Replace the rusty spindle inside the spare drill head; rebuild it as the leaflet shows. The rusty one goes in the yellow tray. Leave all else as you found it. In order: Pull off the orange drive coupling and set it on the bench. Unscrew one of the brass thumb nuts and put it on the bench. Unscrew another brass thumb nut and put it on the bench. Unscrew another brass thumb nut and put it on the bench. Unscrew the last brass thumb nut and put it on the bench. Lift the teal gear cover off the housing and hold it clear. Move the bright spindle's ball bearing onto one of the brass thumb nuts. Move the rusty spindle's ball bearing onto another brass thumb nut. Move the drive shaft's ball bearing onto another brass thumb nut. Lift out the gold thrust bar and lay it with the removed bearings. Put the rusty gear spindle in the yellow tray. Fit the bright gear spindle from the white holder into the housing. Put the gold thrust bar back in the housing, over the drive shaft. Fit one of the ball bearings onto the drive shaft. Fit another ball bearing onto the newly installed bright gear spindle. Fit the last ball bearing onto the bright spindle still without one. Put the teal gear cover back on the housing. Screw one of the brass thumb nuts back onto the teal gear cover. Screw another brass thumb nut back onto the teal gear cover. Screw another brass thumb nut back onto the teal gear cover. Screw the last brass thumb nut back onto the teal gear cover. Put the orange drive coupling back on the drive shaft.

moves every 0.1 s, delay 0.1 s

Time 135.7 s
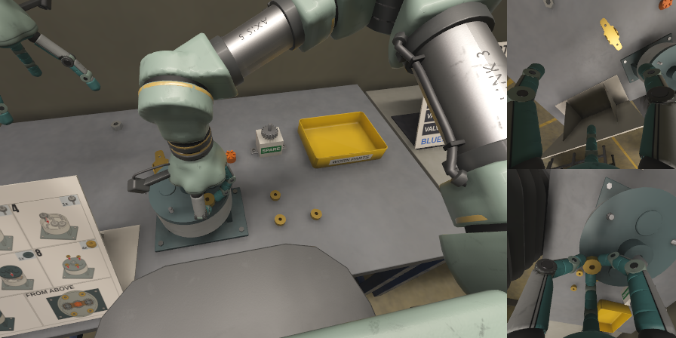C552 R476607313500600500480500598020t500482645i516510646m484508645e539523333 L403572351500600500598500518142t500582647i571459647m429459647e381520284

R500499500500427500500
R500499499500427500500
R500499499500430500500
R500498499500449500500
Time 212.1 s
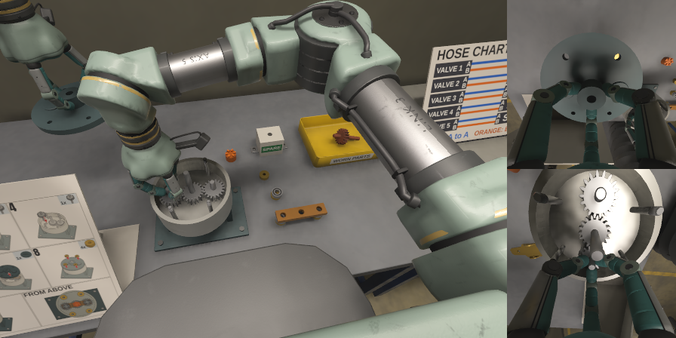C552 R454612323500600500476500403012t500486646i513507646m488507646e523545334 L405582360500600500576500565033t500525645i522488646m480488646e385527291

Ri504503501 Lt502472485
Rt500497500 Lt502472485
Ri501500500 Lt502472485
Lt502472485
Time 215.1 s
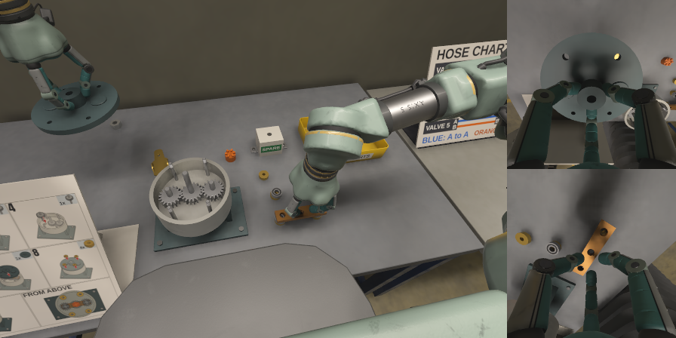C552 R526628322499600507518507402026t500479646i518510646m481510647e595553327 L404582360500600500576500565033t500525645i522488646m479488646e385527291

Lt502472485
Lt502472485
Lt502472485
Lt502472485
R499499499 Lt502472485
Lt502472485
Lt502472485
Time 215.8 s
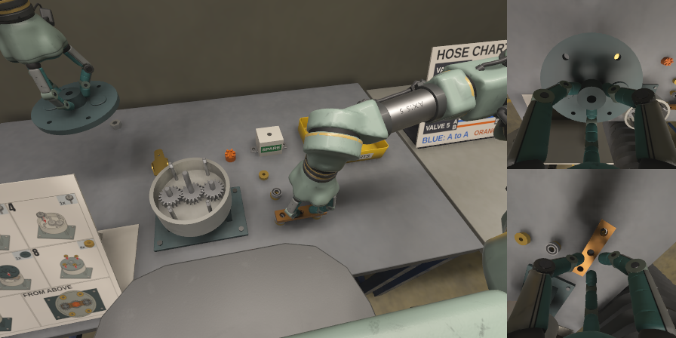C552 R526628322499600507518508402026t500479646i518510646m481510647e594553328 L404582360500600500576500565033t500525645i522488646m479488646e385527291

Lt502472485
Lt502472485
Lt502472485
Rt500497500i502502500m498502499 Lt502472485
R501500499t500489500i510506500m491506499 Lt502472485
R502503499t500488500i511506500m489506500 Lt502472485
R503505500 Lt502472485
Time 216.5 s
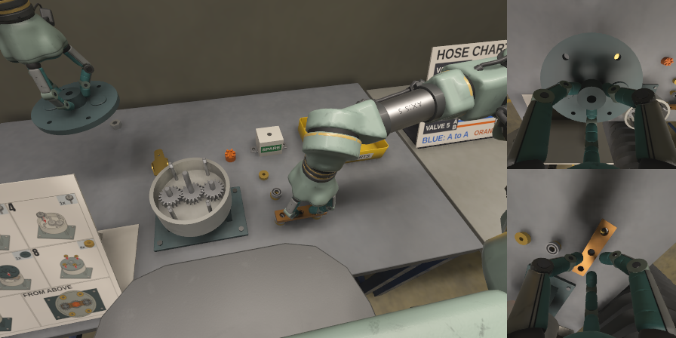C552 R526628322499600507518508402039t500472646i523514647m477514646e594554328 L404582360500600500576500565033t500525645i522488646m479488646e385527291

R503507500501499500500 Lt502472485
R502507500 Lt502472485
R501507499 Lt502472485
R500507499 Lt502472485
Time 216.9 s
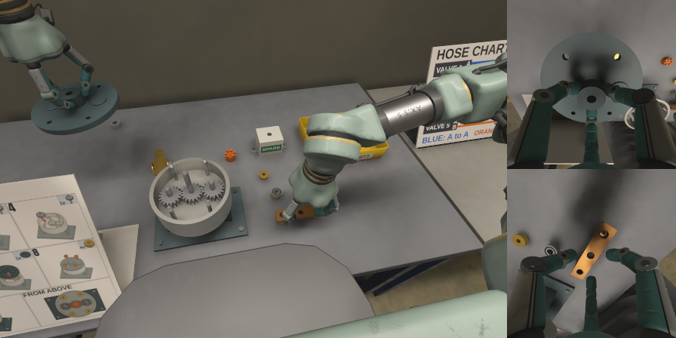C552 R526630323499600508519508402051t500466646i529517647m471516647e595555327 L404582360500600500576500565033t500525645i522488646m479488646e385527291

R500508498 Lt502472485
R501508498 Lt502472485
R501508499 Lt502472485
R501507499 Lt502472485
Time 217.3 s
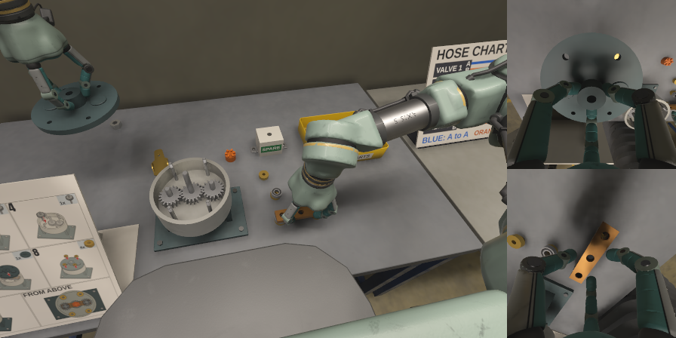C552 R526633322499600508519508402052t500466646i529517647m471516647e594557328 L404582360500600500576500565033t500525645i522488646m479488646e385527291

R501507499 Lt502472485
R500507499 Lt502472485
R500506499 Lt502472485
R500504499 Lt502472485
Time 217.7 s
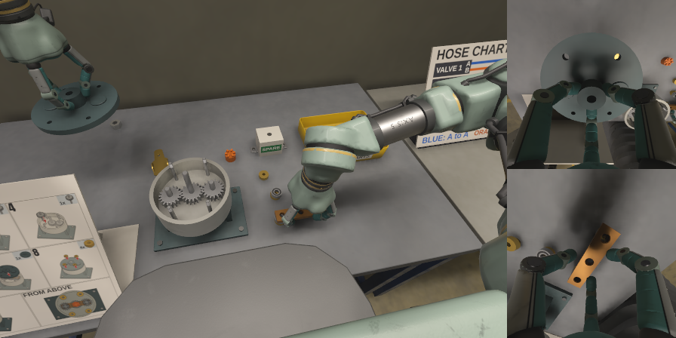C552 R526636322499600508519508402052t500466646i529517647m471517647e594559328 L404582360500600500576500565033t500525645i522488646m479488646e385527291

Lt502472485
Lt502472485
Lt502472485
Lt502472485
Lt502472485m529515481
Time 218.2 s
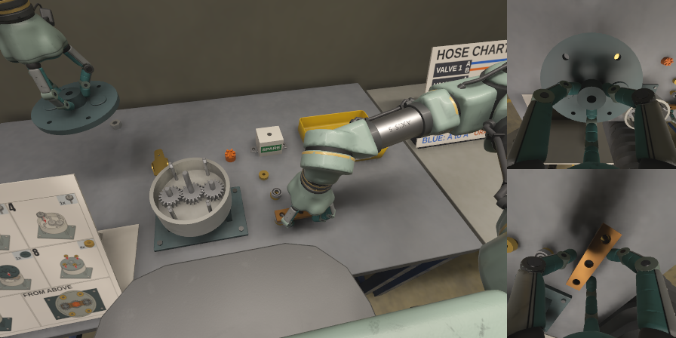C552 R526637323499600508519508402052t500466646i530517647m470517647e594560328 L404582360500600500576500565033t500525645i522488646m479488646e385527292

Rt500505502i494497500m506497500 Lt502472485
Ri495497500 Lt502472485
Rt500505502i496497501 Lt502472485
Rt500508500i496497501m505497500 Lt502472485
Rt500509499i495497500m505497500 Lt502472485
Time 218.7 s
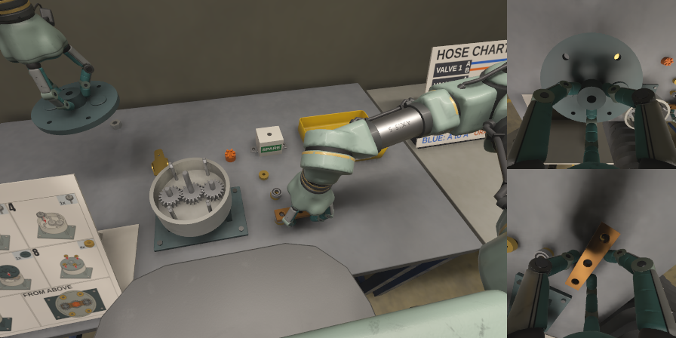C552 R526637322499600508519508402040t500473649i525515648m476514647e594560328 L404582360500600500576500565033t500525645i522488646m479488646e385527292

Rt500510498i495497499 Lt502472485
Rt500511498i497496498m502497499 Lt502472485
Rt500512497i501497498m499496498 Lt502472485
Rt500514496i504496499m495496499 Lt502472485
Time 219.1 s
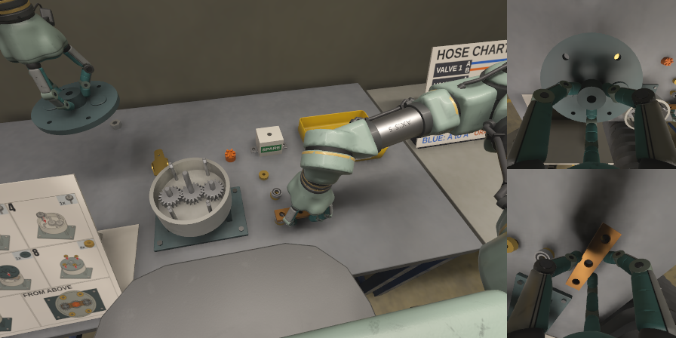C552 R526637323499600508519508402037t500476649i523516647m477515647e594560328 L404582360500600500576500565033t500525645i522488646m479488646e385527291

Rt500516493i506495498m493496498 Lt502472485
Rt500517492 Lt502472485
Lt502472485
Lt502472485
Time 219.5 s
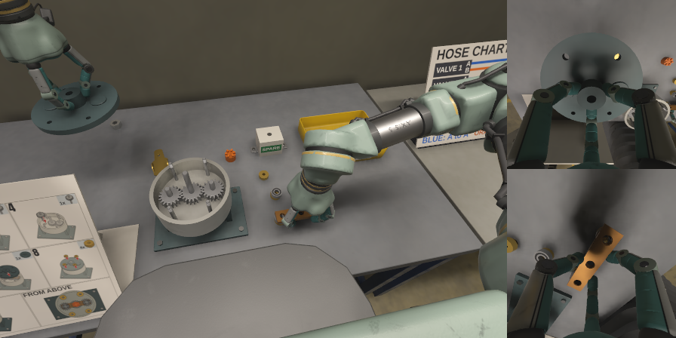C552 R526637322499600508519508402041t500479648i526518646m473518646e594560328 L404582360500600500576500565033t500525645i522488646m479488646e385527291

Lt502472485
Lt502472485
R501496499 Lt502472485
R501493499 Lt502472485
R501490499 Lt502472485
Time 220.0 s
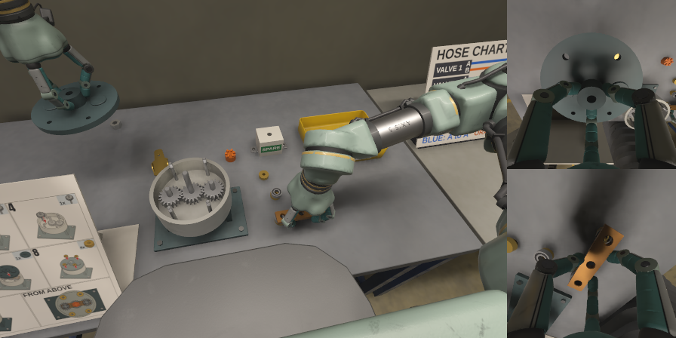C552 R526637322499600508519508402041t500480647i527518646m473519646e594559328 L404582360500600500576500565033t500525645i522488646m479488646e385527291

R500488499 Lt502472485
R500481499 Lt502472485
R500472499500500500500e501480500 Lt502472485e504500504
R500458498e502472498 Lt502472485
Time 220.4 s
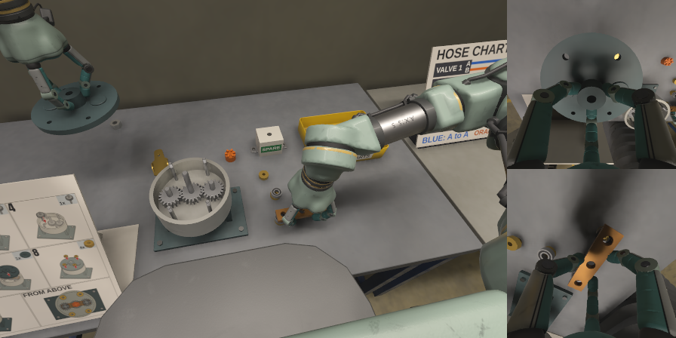C552 R526633323498600508519508402041t500480647i527518646m473519646e594556327 L404582360500600500576500565033t500525645i522488646m479488646e385527291

R500447499e501464497 Lt502472485
R497439498e501459496 Lt502472485
R494435498 Lt502472485
R487437498 Lt502472485
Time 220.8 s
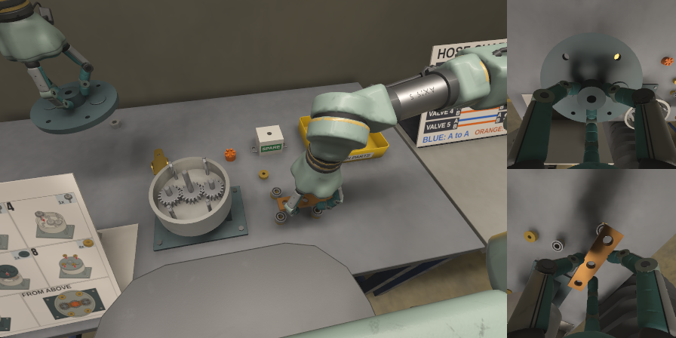C552 R526617323498600508519508402041t500480647i527518646m473519646e595544326 L404582360500600500576500565033t500525645i522488646m479488646e385527291

R480439499 Lt502472485
R468447499 Lt502472485
R457457499 Lt502472485
R447471499 Lt502472485
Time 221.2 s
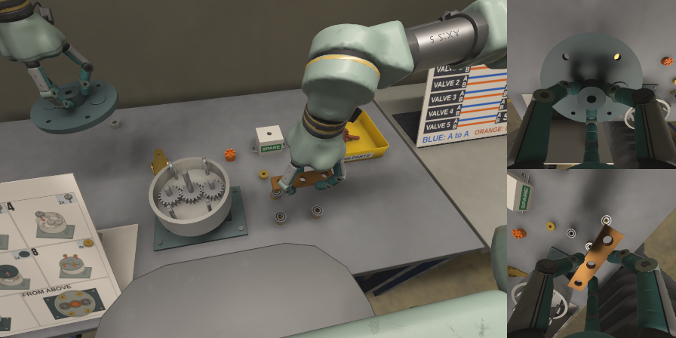C552 R519598323499600508519508402041t500480647i527518646m473519646e586532328 L404582360500600500576500565033t500525645i522488646m479488646e385527291

R441484499 Lt502472485
R438492500 Lt502472485
R436497500 Lt502472485
R436498499 Lt502472485
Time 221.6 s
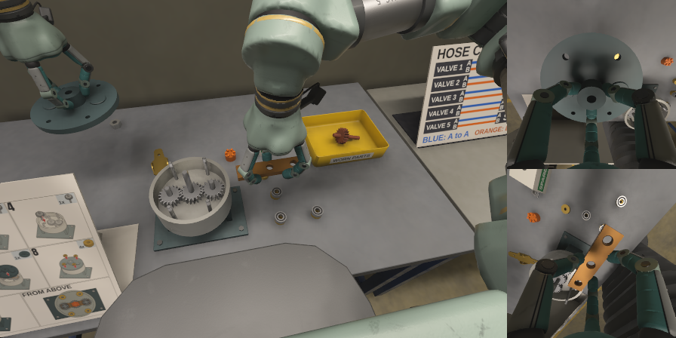C552 R500593323499600508519508402041t500480647i527518646m473519646e566529333 L404582360500600500576500565033t500525645i522488646m479488646e385527291

R436498499 Lt502472485
R437498499500501501500 Lt502472485
R438499499 Lt502472485
R446501499 Lt502472485
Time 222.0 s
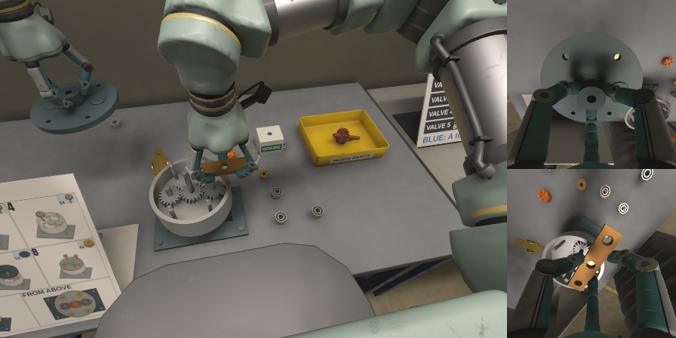C552 R479593323499600507518507402041t500480647i527518646m473519646e545529335 L404582360500600500576500565033t500525645i522488646m479488646e385527291

R457504499 Lt502472485
R473504499 Lt502472485
Lt502472485
Lt502472485
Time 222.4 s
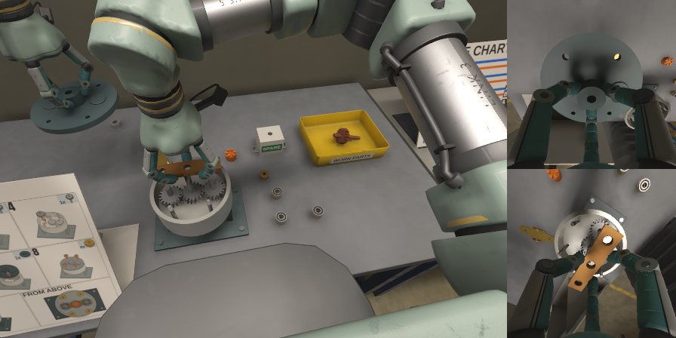C552 R466595324499600507518507402041t500480647i527518646m473519646e535530334 L405582360500600500576500565033t500525645i522488646m479488646e385526291

Lt502472485
Lt502472485
Lt502472485
Lt502472485
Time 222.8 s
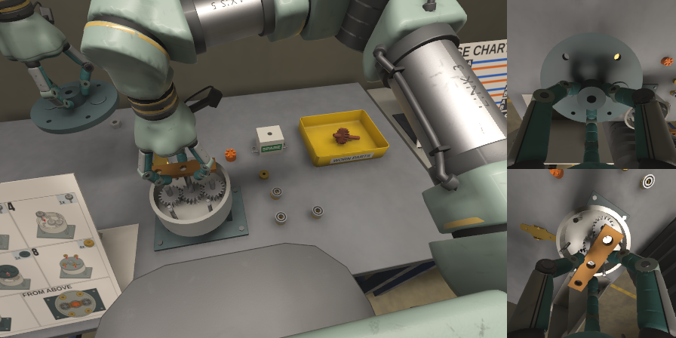C552 R465595324499600508518508402041t500480647i527518646m473519646e534530334 L405582360500600500576500565033t500525645i522488646m479488646e385526291

Lt502472485
Lt502472485
Lt502472485
Lt502472485
Lt502472485
Lt502472485
Lt502472485
Lt502472485
R503498499 Lt502472485
R503498500 Lt502472485
R503499501 Lt502472485
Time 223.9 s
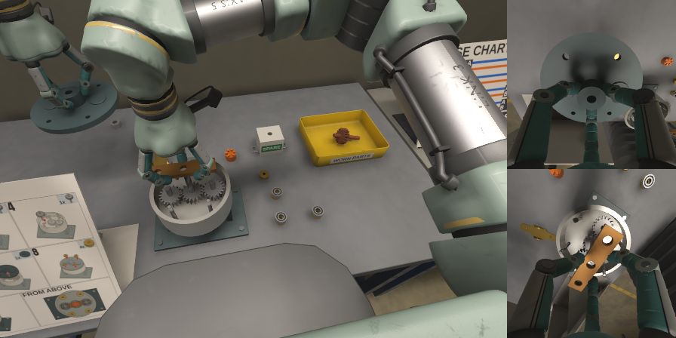C552 R465595324499600508518508402041t500480647i527518646m473519646e535530334 L405582360500600500576500565033t500525645i522488646m479488646e385527291

R502500501 Lt502472485
R502501500 Lt502472485
R501503499 Lt502472485
R501504499 Lt502472485
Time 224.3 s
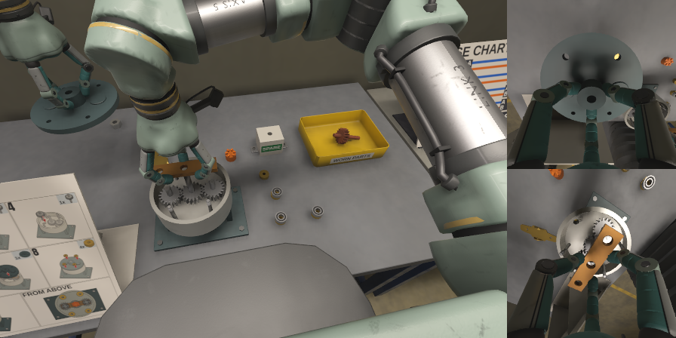C552 R465595324499600508518508402041t500480647i527518646m473519646e535531334 L405582360500600500576500565033t500525645i522488646m479488646e385526291

R501505499 Lt502472485
R502505499 Lt502472485
R502505498 Lt502472485
R502505498 Lt502472485
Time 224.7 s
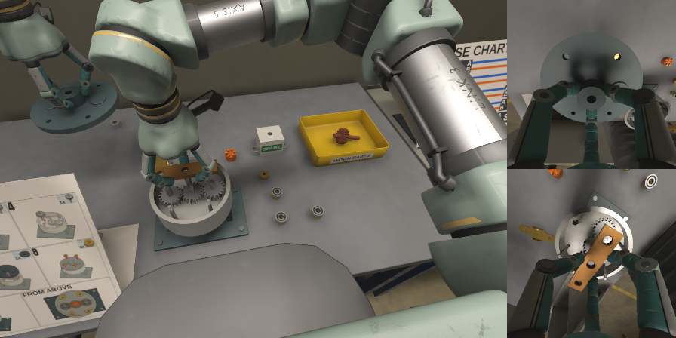C552 R465598324499600507518508402041t500480647i527518646m473519646e535532334 L405582360500600500576500565033t500525645i522488646m479488646e385526291

R501506499 Lt502472485i466523473
R501506499 Lt502472485
R501506499 Lt502472485
R502505498 Lt502472485i465523472m529516480
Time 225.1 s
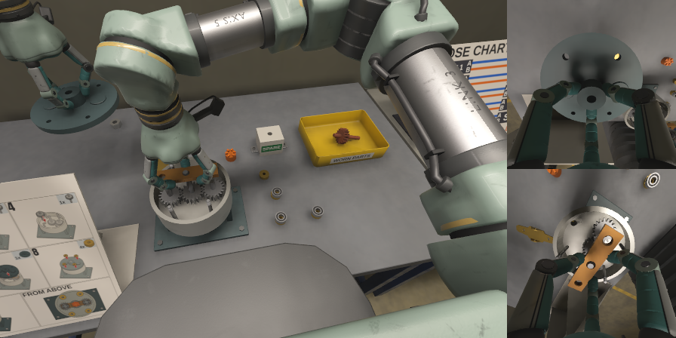C552 R465600324499600508518508402041t500480647i527518646m473519646e534534335 L405582360500600500576500565033t500525645i522488646m480488646e385526291

R502505498 Lt502472485
R502505498 Lt502472485
R502505499 Lt502472485
R501505499 Lt502472485
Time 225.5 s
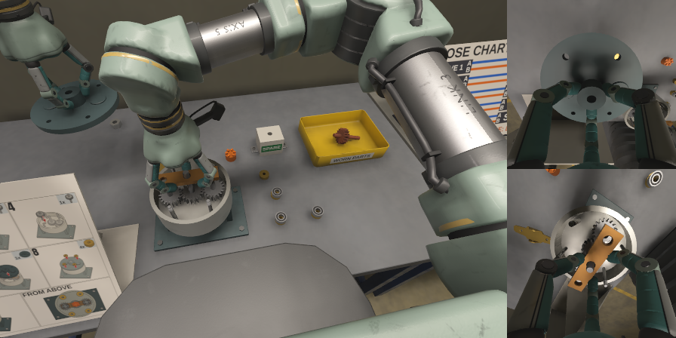C552 R465603324499600508518508402041t500480647i527518646m473519646e534535335 L405582360500600500576500565033t500525645i522488646m479488646e385526291

R501506499 Lt502472485
R501506499 Lt502472485
R502506499 Lt502472485
R502505498 Lt502472485
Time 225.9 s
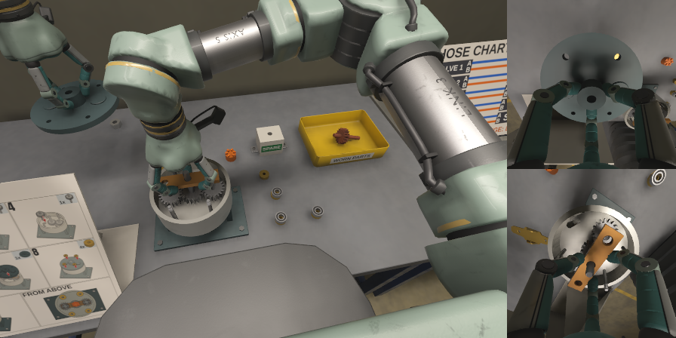C552 R465605324499600508518508402041t500480647i527518646m473519646e534537335 L405582360500600500576500565033t500525645i522488646m479488646e385526291

R502505498 Lt502472485
R502505498 Lt502472485
R502505499 Lt502472485
R501506499 Lt502472485
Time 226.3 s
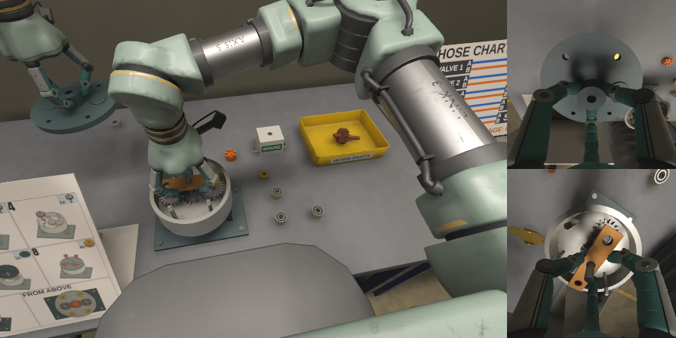C552 R465608324499600508518508402041t500480647i527518646m473519646e534539336 L405582360500600500576500565033t500525645i522488646m479488646e385527291

R501506499 Lt502472485
R501506499 Lt502472485
R502505499 Lt502472485
R502505498 Lt502472485
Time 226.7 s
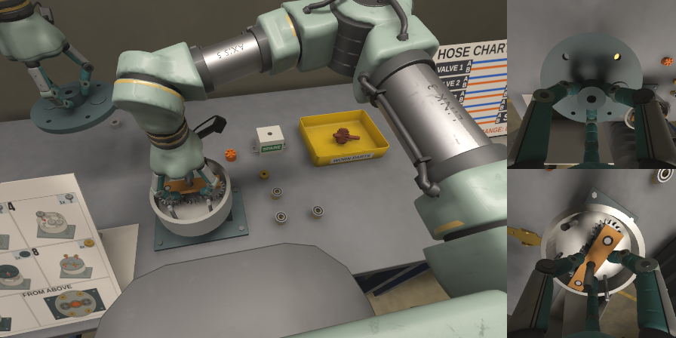C552 R465610324499600507518508402041t500480647i527519646m473519646e534541336 L405582360500600500576500565033t500525645i522488646m479488646e385526291

R502505498 Lt502472485
R502505499 Lt502472485
Lt502472485
Lt502472485
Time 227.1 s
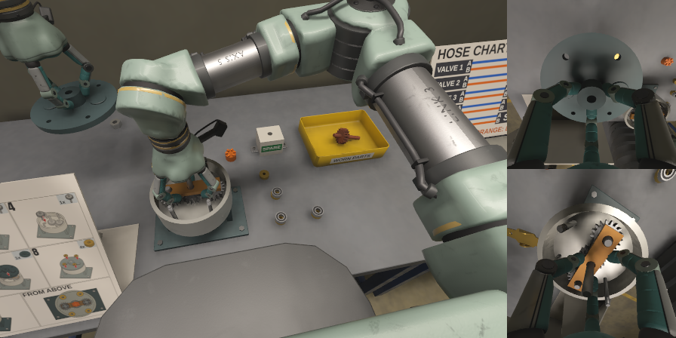C552 R465612324499600508518508402041t500480647i527518646m473519646e534542336 L405582360500600500576500565033t500525645i522488646m479488646e385526291

Lt502472485
Lt502472485
Lt502472485
R501499498t500504500i498496501m503496501 Lt502472485
Rt500502500i499498501m501498501 Lt502472485
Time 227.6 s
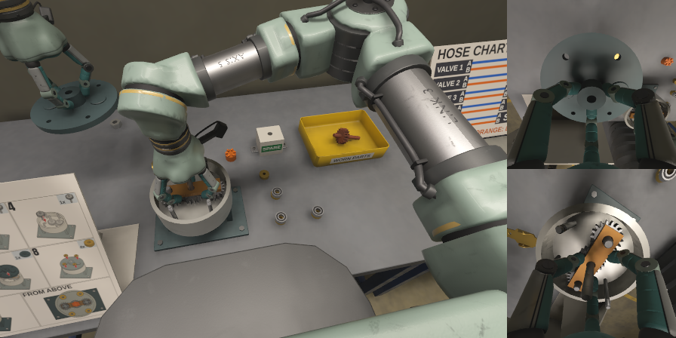C552 R465613324499600508518508402042t500479648i527519646m473519646e534542336 L405582360500600500576500565033t500525645i522488646m479488646e385526291

Rt500500499i501500500m499500500 Lt502472485
R502499499t500499499i502501499m497501499 Lt502472485
Rt500498499i504502499m496502500 Lt502472485
Rt500497499i504502499m495502500 Lt502472485
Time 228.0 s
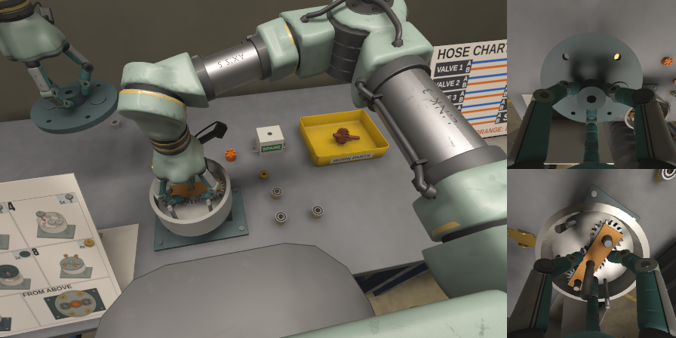C552 R465613324498600507518508402045t500477648i528520646m472520646e534542336 L405582360500600500576500565033t500525645i522488646m479488646e385527291

R501498499t500490499i506502500m493502501 Lt502472485
Ri507501501 Lt502472485
Ri508501501m498499500 Lt502472485
Ri501499500m501498500 Lt502472485
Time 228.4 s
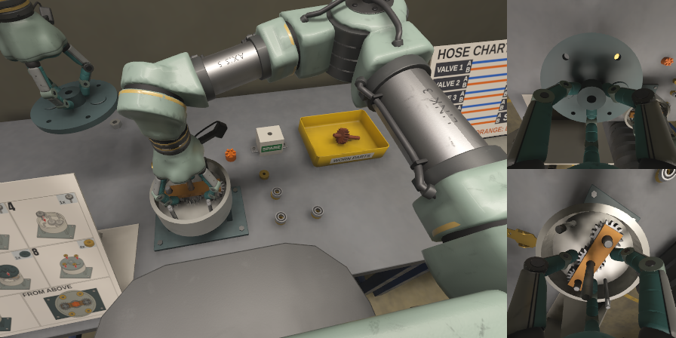C552 R465613324499600508518508402060t500467647i535521646m466521646e533542336 L405582360500600500576500565033t500525645i522488646m479488646e385527291

Ri498498500m501498500 Lt502472485
Rm502498500 Lt502472485
R502496499i498498500 Lt502472485
R502488499i498498500m501498500 Lt502472485
R502477499 Lt502472485
R502461499i500499500m501498500 Lt502472485
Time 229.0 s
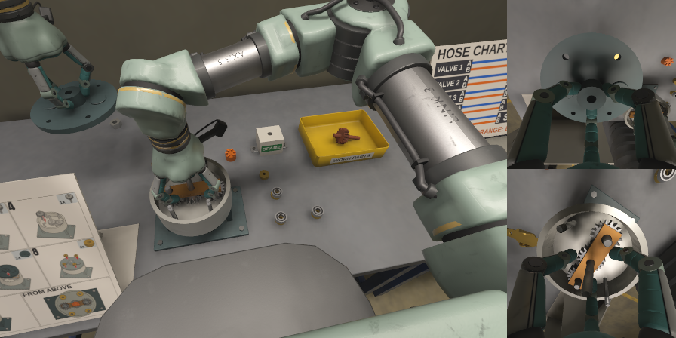C552 R465610324499600508518508402056t500467647i533519646m468519646e534540336 L405582360500600500576500565033t500525645i522488646m479488646e385527291

R504447499i499499500m502499500 Lt502472485
R520447504i497498500m503498500 Lt502472485
R540457510499500500500i496498500 Lt502472485
R559473516 Lt502472485
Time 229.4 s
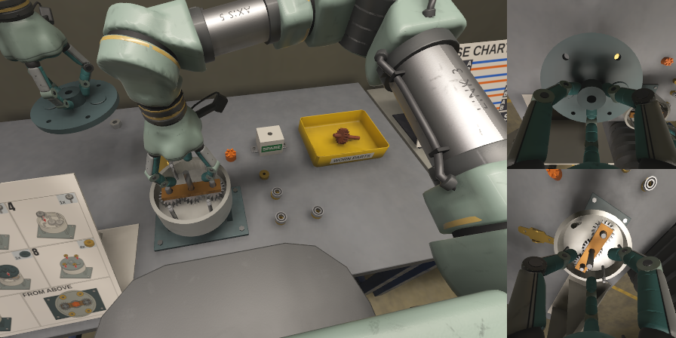C552 R470595326499600508518508402052t500467647i530517646m471517646e540530335 L405582360500600500576500565033t500525645i522488646m479488646e386527291

R569487520498500500500 Lt502472485
R573498521497500499500 Lt502472485
R573508521 Lt502472485
R568520519497500499500 Lt502472485
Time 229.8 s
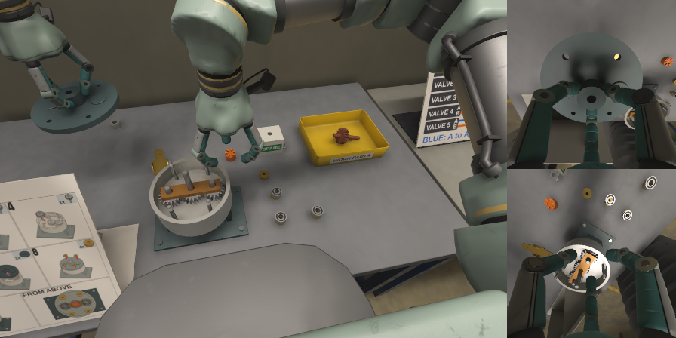C552 R492593333499600505518505402050t500467647i529516646m471516646e562529334 L404582360500600500576500565033t500525645i522488646m479488646e385527291

R562534517497499499500 Lt502472485
R551548513 Lt502472485
R540559510498500499500 Lt502472485
R527565507498500499500 Lt502472485
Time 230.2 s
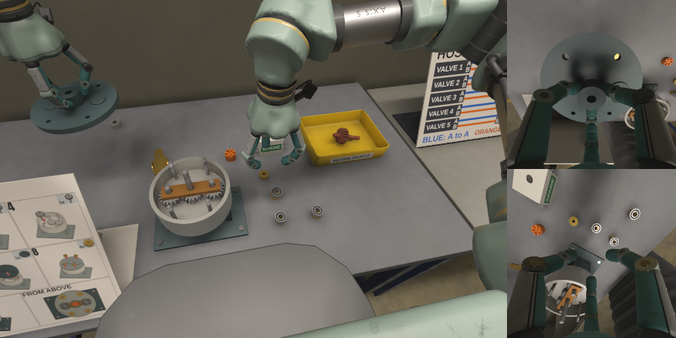C552 R509606338499600502518502402050t500467647i529516646m471516646e579538333 L404582360500600500576500565033t500525645i522488646m479488646e385527291

R517566504 Lt502472485
R509557501 Lt502472485m529515481
R505546500500500500500 Lt502472485
R502529499 Lt502472485
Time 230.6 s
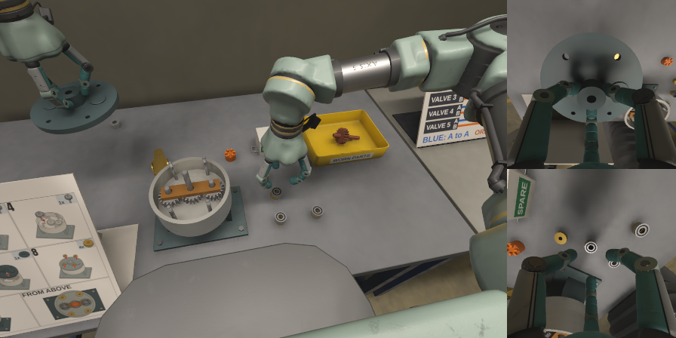C552 R513626339500600500518500402050t500467647i529516646m471516646e582551333 L404582360500600500576500565033t500525645i522488646m480488646e385527291

Lt502472485i466523473
Lt502472485
Lt502472485
Lt502472485i465524472
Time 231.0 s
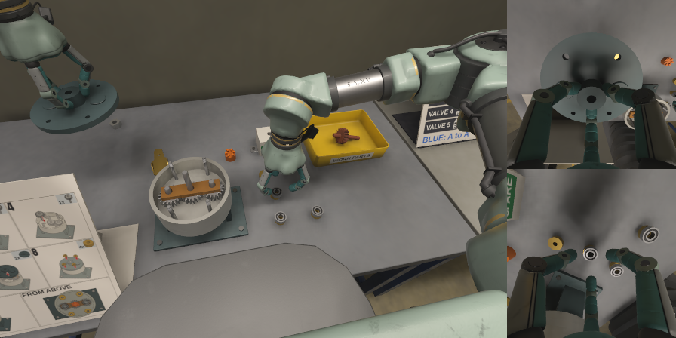C552 R513630339500600500518500402050t500467647i529516646m471516646e582553333 L404582360500600500576500565033t500525645i522488646m480488646e385527291

Lt502472485
Lt502472485i466523473
Rt500503500i498499500m502499500 Lt502472485
R500501499t500506500i496498500m504498500 Lt502472485
R499505499i496498500 Lt502472485i465524472
R499509499t500504500i496498500m504498500 Lt502472485
R499511499i499499500m501500500 Lt502472485i465523473
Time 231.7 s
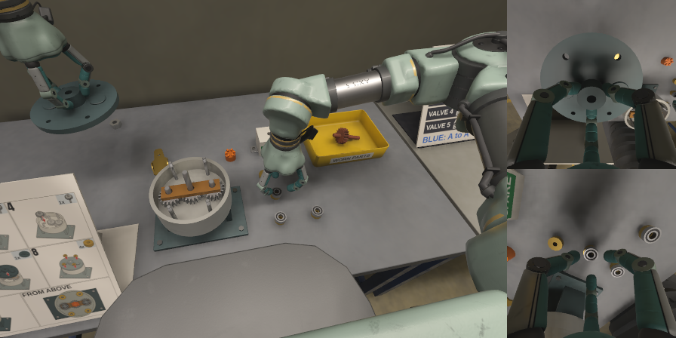C552 R513631339500600500518500402040t500473647i525514646m475514646e581554334 L404582360500600500576500565033t500525645i522488646m480488646e385527291

R500512499t500507498i493496498m507496498 Lt502472485
R500513499t500502500i499499500m501500500 Lt502472485
R500513499500500500500t500506498i492496498m508496498 Lt502472485
R501513499t500497501i501501501m499501501 Lt502472485
